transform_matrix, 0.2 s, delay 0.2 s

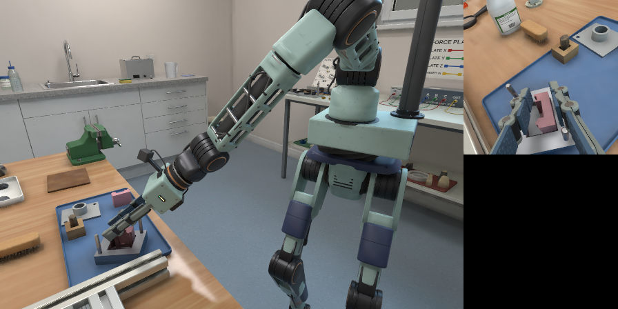R 615 -357 65, 49 -62 -61, -77 -63 2, 30. Camera 915 176 447, -77 -53 -36, -56 83 -2
matrix: 0.401 -0.772 0.492 0.615 -0.463 -0.635 -0.619 -0.357 0.790 0.021 -0.612 0.065; gripper: 0.030

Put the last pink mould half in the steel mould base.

matrix: 0.398 -0.778 0.487 0.615 -0.466 -0.628 -0.623 -0.357 0.791 0.021 -0.612 0.082; gripper: 0.070
